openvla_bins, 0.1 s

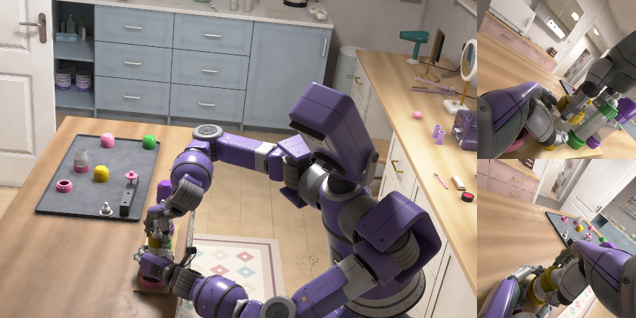R -232 226 1815, -11 88 46, -62 -42 66, 50, tips 14 13 125, 24 78 126, 6 78 125, -10 42 57. L -235 268 1830, -2 -17 99, 99 9 4, 49, tips 15 -15 124, 24 -79 126, 6 -79 125, -10 -43 56. Base. Camera 1155, 10 -88 -46

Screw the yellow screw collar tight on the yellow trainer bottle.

128 128 128 129 114 120 140 128 126 128 128 129 128 128 129 128 128 128 128 128 128 128 128 128 128 90 128 128 128 128 128 128 128 128 128 128 128 128 128 128 128
